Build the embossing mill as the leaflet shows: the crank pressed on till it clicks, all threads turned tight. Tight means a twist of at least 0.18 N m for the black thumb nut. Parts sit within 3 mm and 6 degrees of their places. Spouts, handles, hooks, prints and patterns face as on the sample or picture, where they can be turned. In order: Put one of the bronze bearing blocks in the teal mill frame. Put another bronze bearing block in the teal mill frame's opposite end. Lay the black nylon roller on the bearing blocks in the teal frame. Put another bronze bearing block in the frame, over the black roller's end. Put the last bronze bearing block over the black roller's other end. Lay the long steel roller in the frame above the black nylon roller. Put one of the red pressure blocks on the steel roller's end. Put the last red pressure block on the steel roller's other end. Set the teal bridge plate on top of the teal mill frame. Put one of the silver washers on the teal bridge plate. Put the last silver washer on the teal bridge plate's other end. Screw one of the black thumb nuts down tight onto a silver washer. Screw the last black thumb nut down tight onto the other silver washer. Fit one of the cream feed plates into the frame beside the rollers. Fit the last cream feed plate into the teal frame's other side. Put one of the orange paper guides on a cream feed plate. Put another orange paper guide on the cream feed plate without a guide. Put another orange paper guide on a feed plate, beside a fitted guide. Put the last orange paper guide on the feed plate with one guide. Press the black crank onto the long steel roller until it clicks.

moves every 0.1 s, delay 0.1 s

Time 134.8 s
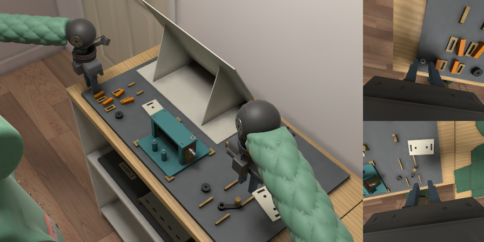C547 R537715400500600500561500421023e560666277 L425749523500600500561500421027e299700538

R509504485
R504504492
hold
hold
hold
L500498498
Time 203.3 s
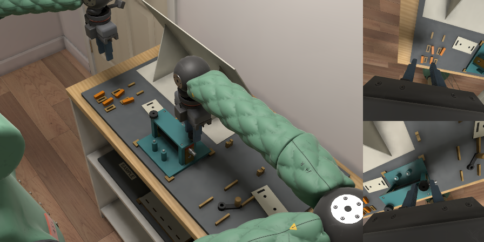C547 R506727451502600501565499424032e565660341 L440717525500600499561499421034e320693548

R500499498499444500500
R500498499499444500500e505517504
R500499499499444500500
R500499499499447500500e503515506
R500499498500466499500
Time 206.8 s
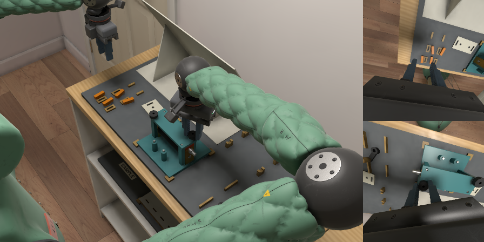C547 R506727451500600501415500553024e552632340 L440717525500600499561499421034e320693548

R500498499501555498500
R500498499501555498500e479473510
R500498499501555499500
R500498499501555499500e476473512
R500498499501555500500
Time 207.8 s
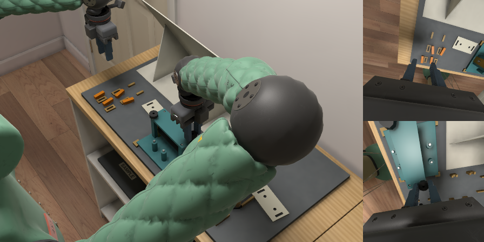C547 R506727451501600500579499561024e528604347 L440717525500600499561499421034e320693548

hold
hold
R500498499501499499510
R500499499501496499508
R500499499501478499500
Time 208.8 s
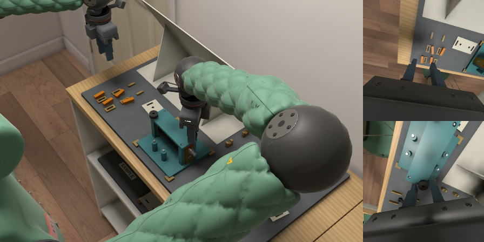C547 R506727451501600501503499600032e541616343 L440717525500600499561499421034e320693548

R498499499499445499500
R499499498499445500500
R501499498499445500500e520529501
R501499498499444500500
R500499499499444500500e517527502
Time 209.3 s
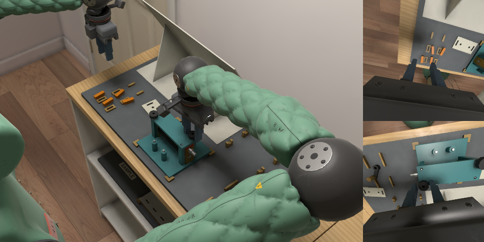C547 R506727451502600500424501565032e549628341 L440717525500600499561499421034e320693548

R499499499500444500500
R499499499500444500500e513525503
R500499499499445500500
R499499499499445499500
R499499499499445499500e511523504
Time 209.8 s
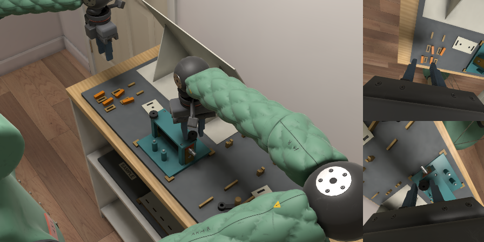C547 R506727451502600501405502470032e557640340 L440717525500600499561499421034e320693548

R500499498499444500500
R500499498499445500500e509521503
R500499498499444500500
R499498499499444500500e507520505
R500499499499443500500
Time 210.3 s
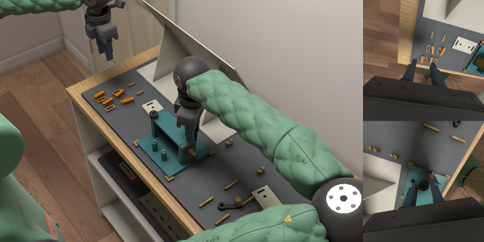C547 R506727451502600501474501403032e562650340 L440717525500600499561499421034e320693548

R500498499499444499500e507519504
R500499499499444499500
R499499499499444500500e505518506
R499500499499445500500
R500499499499444500500e505518505
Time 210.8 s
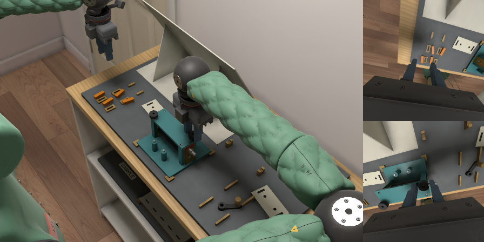C547 R506727451502600501568499427032e565660340 L440717525500600499561499421034e320693548

R500499498499444499500
R500498498499447499500e504516505
R499499498499466500500
R499498499500487500500
R499499499
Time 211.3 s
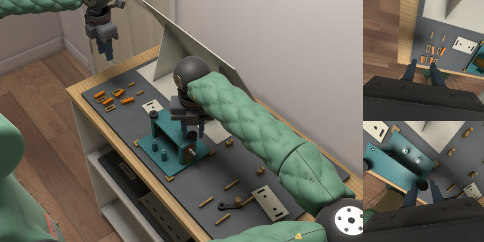C547 R506727451502600501600498499032e567667341 L440717525500600499561499421034e320693548

hold
R500499499500500500468
hold
hold
hold
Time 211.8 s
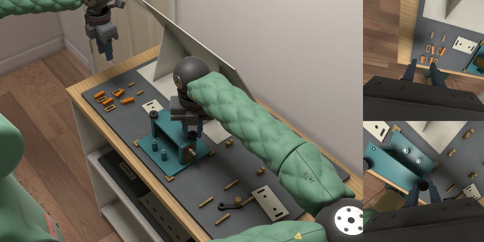C547 R506727451502600501600498499025e567667341 L440717525500600499561499421034e320693548

R500499499500504500500
R500499499501523500500e498495503
R500499499501543500500
R500499499501554501500e496488502
R500499499502556500500
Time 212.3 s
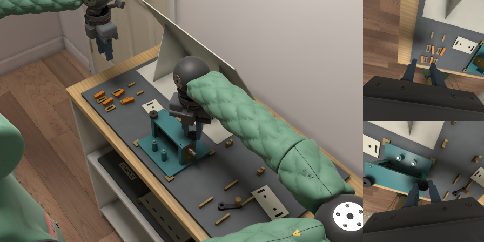C547 R506727451502600500591498459025e566664341 L440717525500600499561499421034e320693548

R500499499502556500500e496487500
R500499499503556500500
R500499499503556500500e495487501
R500499499503556500500
R500498499503556500500e495485499
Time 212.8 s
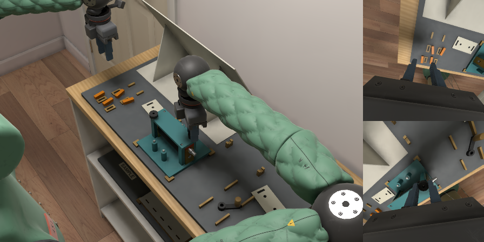C547 R506727451502600499513498401025e563656341 L440717525500600499561499421034e320693548

R500498499504557499500
R500498499504556499500e493483500
R500498499504557499500
R500498499503557499500e492482501
R500498499503557498500
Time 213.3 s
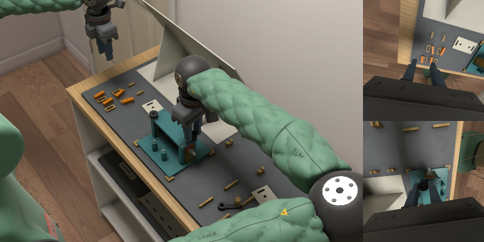C547 R506727451500600499422499437025e560647340 L440717525500600499561499421034e320693548

R500498499503556498500e489480503
R500498499503555498500
R500498499502557497500e486477506
R500498499501557498500
R500498499501556498500e484474508
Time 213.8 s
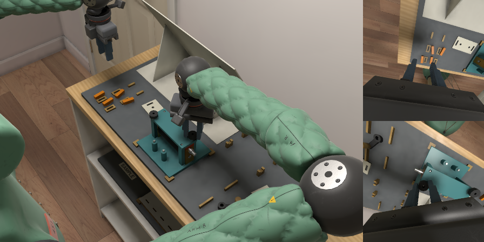C547 R506728451500600500406500534025e555636340 L440717525500600499561499421034e320693548

R500498499501555498500
R500498499501556498500
R500498499501556498500e479474510
R500498499501556499500
R500498499501557499500e475471512
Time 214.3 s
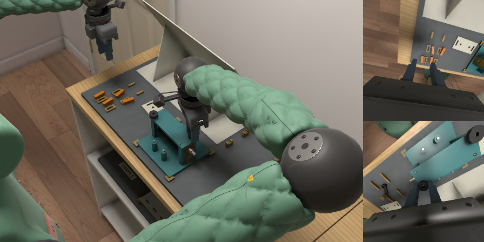C547 R505728451501600501479499598025e546623341 L440717525500600499561499421034e320693548

R500498499501555499500
R500498499501556499500
R500498499501556500500e471472514
R500498499502554499500
R500498499502534499500
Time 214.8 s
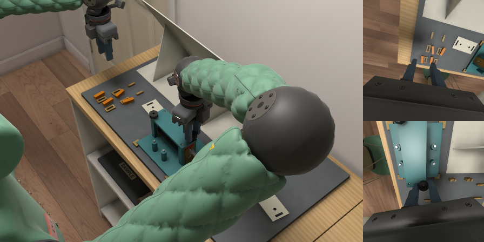C547 R505728451501600500572499569025e532607346 L440717525500600499561499421034e320693548

R500498498501513499500
hold
hold
R500498499501500499510
R500498499501500499508
hold
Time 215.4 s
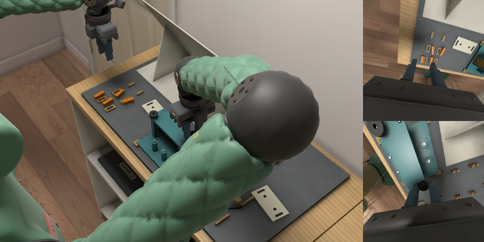C547 R506728451501600500585500553025e526602347 L440717525500600499561499421034e320693548

hold
R500499498501496499500
R500499498500478499500
R500499499500458500500
R500500499499448500500
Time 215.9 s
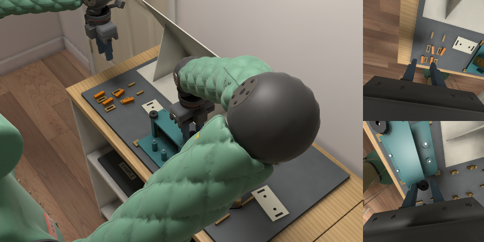C547 R505727451502600500578498563033e528603346 L440717525500600499561499421034e320693548

R501499498499446500500
R500499499499447500500
R499499499500447500500
R499499499500447499500e522529500
R499498498499446499500
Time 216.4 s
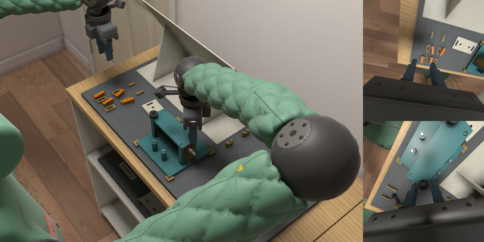C547 R506728451501600501494499600033e543619342 L440717525500600499561499421034e320693548

R499498499499447500500e518527502
R500499499499448500500
R500499499499446500500
R500499498499446500500e515526503
R500499498499448500500
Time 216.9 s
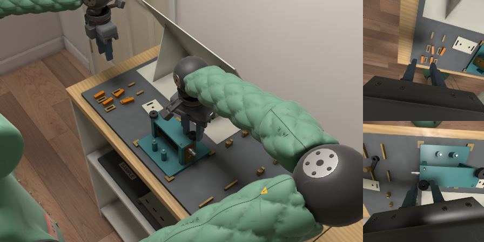C547 R506727451502600500414501551033e553632340 L440717525500600499561499421034e320693548

R499499499500447500500
R499499499500446500500e511524504
R500499499499448499500
R500499499499446499500
R499499498499447500500e510523504
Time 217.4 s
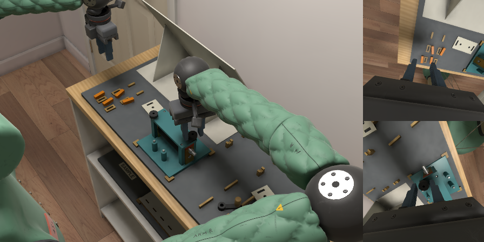C547 R506727451502600501413502450033e559645340 L440717525500600499561499421034e320693548

R500499498499447500500
R500499499499446500500e508519504
R500499499499447500500
R499499499499446500500
R499499499499447500500e506519505
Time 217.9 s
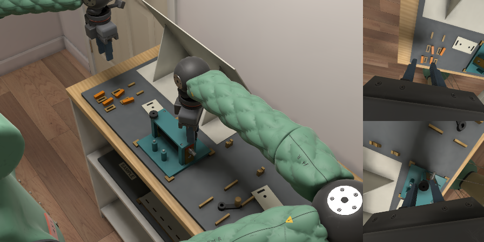C547 R506728451502600501483501402033e563653340 L440717525500600499561499421034e320693548

R500499499499447500500
R500498498499446499500e505517504
R499499498500451499500
R499499499500469500500
R500499499500488500500
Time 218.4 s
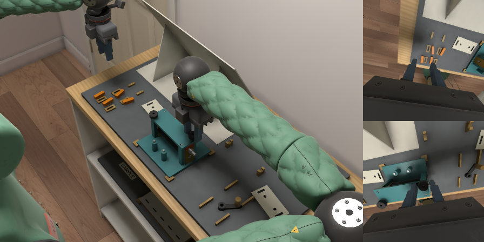C547 R506727451502600501570499428033e565661340 L440717525500600499561499421034e320693548

hold
R499499498500500500500
R499499498500500500467
hold
hold
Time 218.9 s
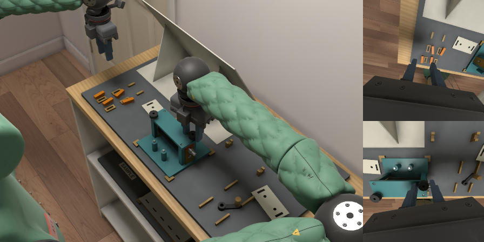C547 R506728451502600501577499436033e566663341 L440717525500600499561499421034e320693548

hold
R500498499500504500500e499498504
R500498499500523500500e497493505
R500498499501543500500
R500498499501554501500e496488502
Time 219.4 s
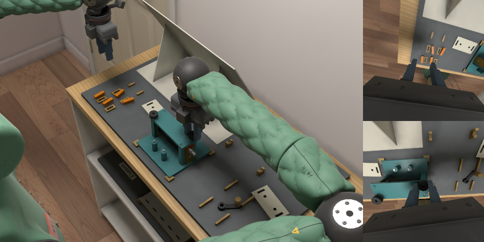C547 R506728451502600501568499427024e565661341 L440717525500600499561499421034e320693548

R500498499502556501500
R500498499502556500500e494485502
R500498499502555500500
R500498499503547500500e494486501
R500498499503537499500
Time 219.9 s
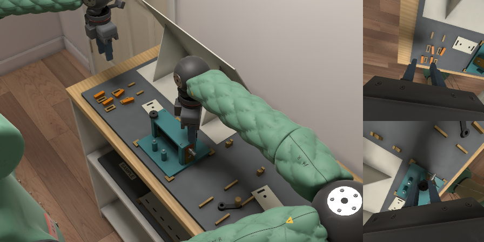C547 R506728451501600499468499405024e562651340 L440717525500600499561499421034e320693548

R500498499502532499500
R500498499502530499500
R500498499502531499500
R500498499502531498500e495489503
R500498499502531498500
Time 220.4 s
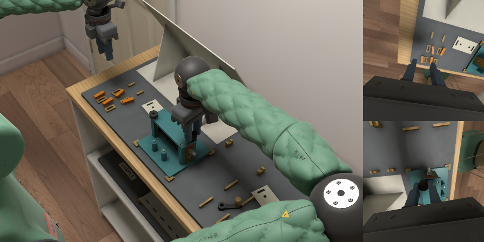C547 R506728451500600500425500434024e560648340 L440717525500600499561499421034e320693548

R500498499502531498500
R500498499502531498500e494488503
R500498499501531498500
R500498499501531499500
R500498499501530499500e493488505
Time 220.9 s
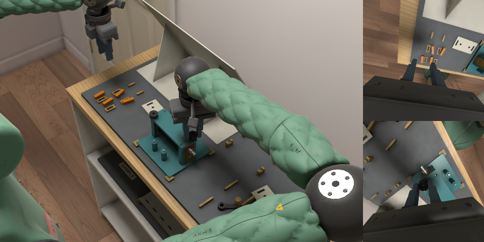C547 R506728451501600500401501484024e557641340 L440717525500600499561499421034e320693548

R500498499501530499500
R500498499501531499500
R500498499501531499500
R500498499501531499500e492487506
R500498499501532499500
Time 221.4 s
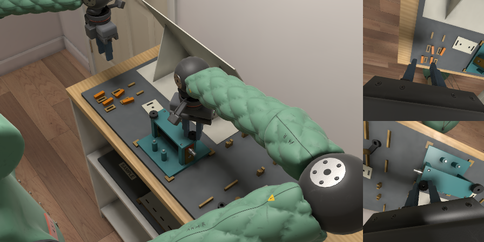C547 R506728451501600500408501538024e554635340 L440717525500600499561499421034e320693548

R500498499501531499500
R500498499501531499500
R500498499501531499500e490487506
R500498499501530500500
R500498499501531500500
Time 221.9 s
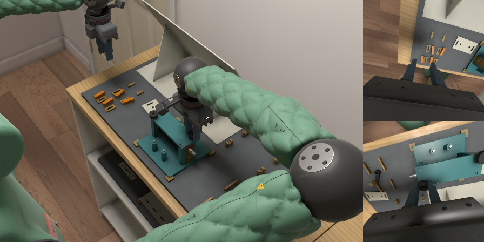C547 R506728451501600500443500582024e549627341 L440717525500600499561499421034e320693548

R500498499501531499500
R500498499501531499500e489485507
R500498499501531500500
R500498499502531500500
R500498499502531499500
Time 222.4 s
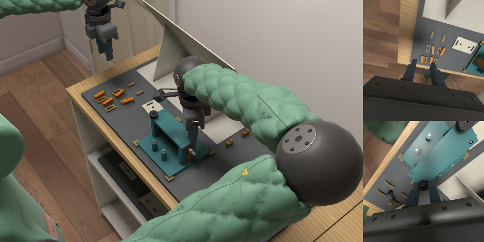C547 R506728451501600500495500600024e544620343 L440717525500600499561499421034e320693548

R500498499502529499500e487486507
R500498499502523499500
R500498499502515499500
R500498499502511499500
R500498499502511499500
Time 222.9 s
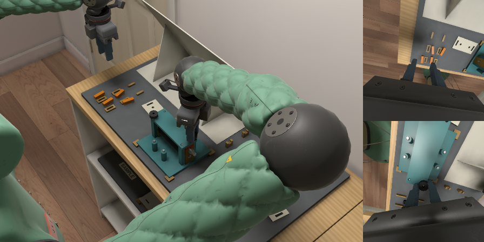C547 R506728451501600499540500592024e538613344 L440717525500600499561499421034e320693548

R500498499502511499500
R500498499502510499500
R500498499502510499500
R500498499502510499500
R500498499502511499500
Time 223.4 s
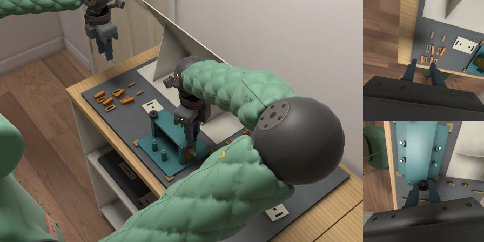C547 R506728451501600500555500584024e536611344 L440717525500600499561499421034e320693548

R500498499502511499500
R500498499501511499500
R500498499501510499500
R500498499501510499500
R500498499501510499500
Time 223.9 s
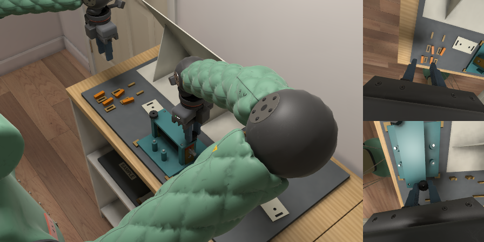C547 R506728451501600500569500572024e533608345 L440717525500600499561499421034e320693548

R500498499502511498500
R500498499502511498500
R500498499501511498500
R500498499501510498500
R500498499501506498500
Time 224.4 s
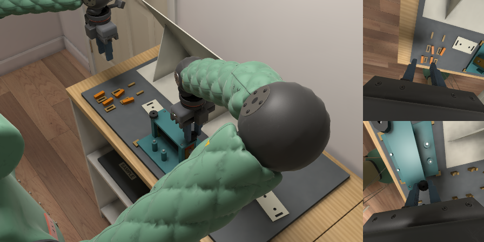C547 R506728451500600500581500558024e530605346 L440717525500600499561499421034e320693548

R500498499501503498500
hold
hold
R500498499501500498510
R500498499501500498509
hold
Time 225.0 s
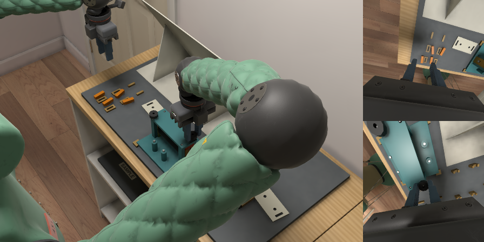C547 R506728451500600500584500554024e529605346 L440717525500600499561499421034e320693548

hold
R500499498501489498500
R500499498500469499500
R501499498499454500500
R501500499499449500500e528530499
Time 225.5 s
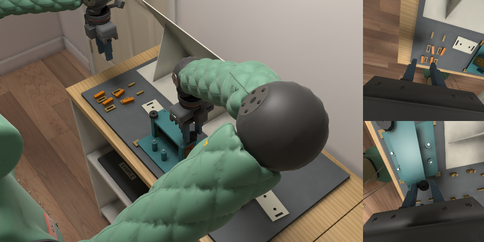C547 R505727451502600501572498569033e532607345 L440717525500600499561499421034e320693548

R500499499499448500500
R498498499499448499500
R499498499500448499500
R500499499500449500500e521528501
R500499498499448500500
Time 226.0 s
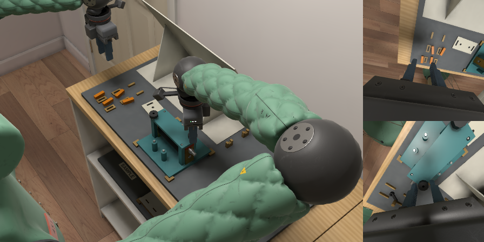C547 R506728451502600501487500599033e544621342 L440717525500600499561499421034e320693548

R499499498499448500500
R500500499499459500500
R500499499500480500500
hold
hold
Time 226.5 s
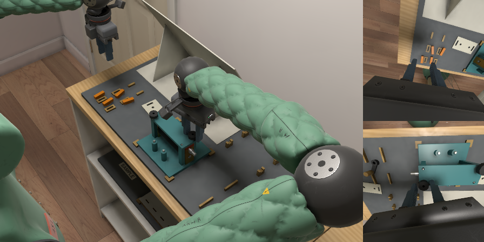C547 R506728451501600501423501564033e552632341 L440717525500600499561499421034e320693548

hold
R500499499500500500468
hold
hold
hold
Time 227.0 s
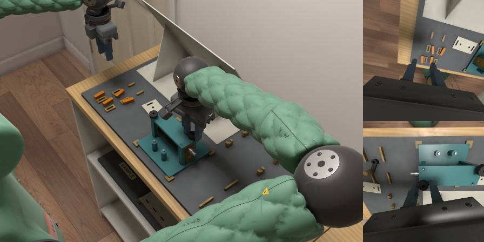C547 R506728451502600501423501564025e552632341 L440717525500600499561499421034e320693548

R500499498500506500500e497498505
R500499498500517500500
R500499498501526500500
R500499498501530500500
R500499498501526500500
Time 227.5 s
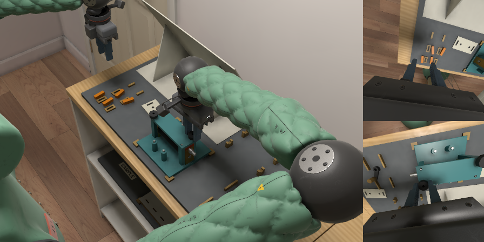C547 R506728451502600500438501578024e550628341 L440717525500600499561499421034e320693548

R500499499500499500500
hold
hold
hold
hold
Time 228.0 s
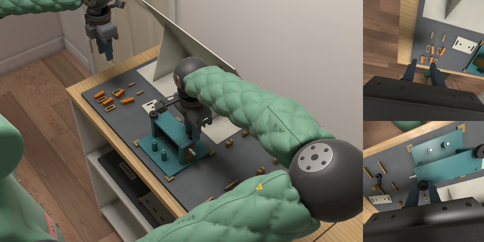C547 R506728451501600501446500584024e550628341 L440717525500600499561499421034e320693548

R500499499500508500500
R500499499500515499500
R500499499500513499500
Re497497507
hold
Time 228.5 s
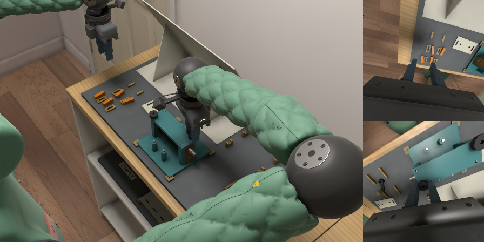C547 R506728451502600501458500591023e549626341 L440717525500600499561499421034e320693548

hold
R500499499500501500511
hold
hold
R500498498
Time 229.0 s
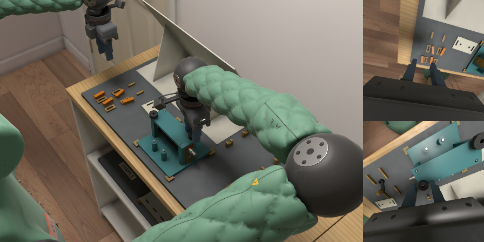C547 R506728451502600501458500591034e548626341 L440717525500600499561499421034e320693548

hold
hold
hold
R501490496500498500500 L506503494
R503481493500493500500 L513509489500501500540
R507479487500481500500 L522515483500502500540
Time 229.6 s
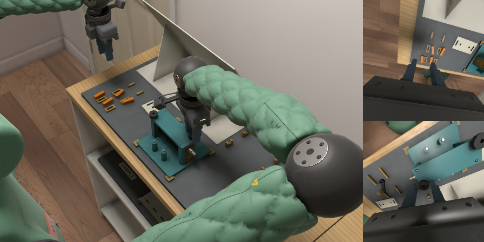C547 R506727451502600500458500591034e548625340 L441717524500600499561499421034e321693548

R511483481499468500500 L529520479500502500540
R513489477499462500500e514519476 L534524475500502500540
R514493476499459500500e515521475 L537526473500502500540
R513496476499460500500e515523476 L536526473501502500527
R513496476499460500500e514523475 L536526473501502499500
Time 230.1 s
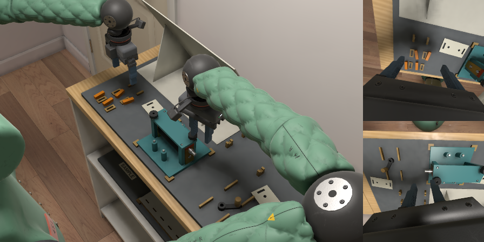C547 R512719442502600500417501556034e553632327 L456729514500600499558500419104e338693553

R513496475500459500500e512523474 L535526474500502499500
R513496475500459500500e511523474 L533524476500502500500
R513496475499460500500e510523476 L528521478500502500500
R513497476499461500500e509523477 L522519483
R514497475499459500500e508523475 L515515488500501499500
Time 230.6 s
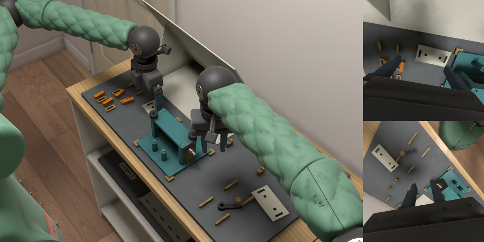C547 R519718430501600501401501486034e559642311 L474743502499600500555500417110e361695557

R514496476499459500500e506521476 L509512492
R513496476499459501500e505521475 L503506496
R513496475499459501500e504522475
R513497475500460500500e503521475
R514497475500460500500e502521476
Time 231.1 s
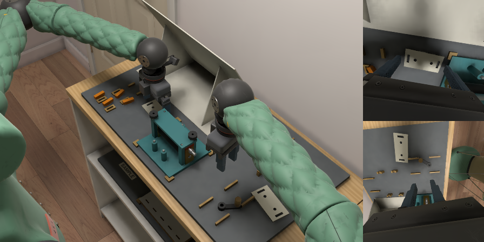C547 R526716417500600500436500423034e561652296 L478748498500600500554500416110e367698557

R514496476500460500500e501520476
R514497476499460500500e500519477
R513497477499460500500e500518477
R514497476499459500500e499519478
R514497476500460500500e497517478
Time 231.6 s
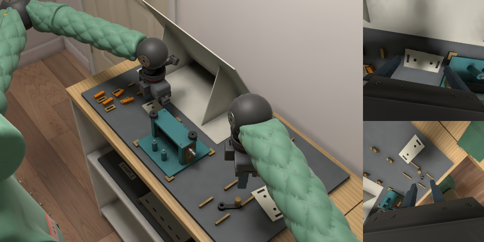C547 R534715405500600500504500400034e560662281 L478748498500600500554500416110e367698557

R513499476500461500500e497518478
R510502481500471500500e498515484
R507504487499481500500e499509491
R503503493499490500500
hold
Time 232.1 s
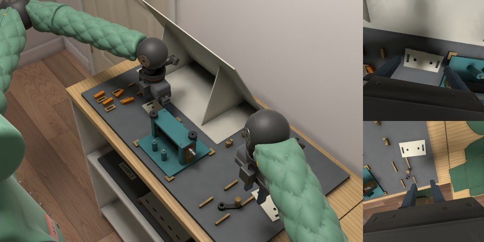C547 R541717394500600500560500420034e558669270 L478748498500600500554500416110e367698557

hold
R499499500
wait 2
R499499500 L499499500
hold
R498499500
hold
